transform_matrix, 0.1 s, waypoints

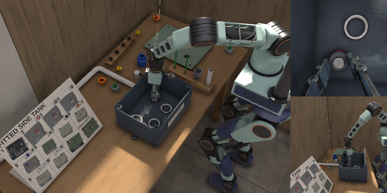R 451 216 41, 0 0 -100, -39 92 0, 44. Base. Camera -113 1114 1324, 36 -52 -78, -82 -57 -1
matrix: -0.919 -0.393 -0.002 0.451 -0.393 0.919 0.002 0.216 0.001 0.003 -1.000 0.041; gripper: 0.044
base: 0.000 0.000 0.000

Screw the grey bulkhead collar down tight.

matrix: -0.914 -0.405 -0.004 0.451 -0.405 0.914 0.000 0.215 0.004 0.001 -1.000 0.042; gripper: 0.058
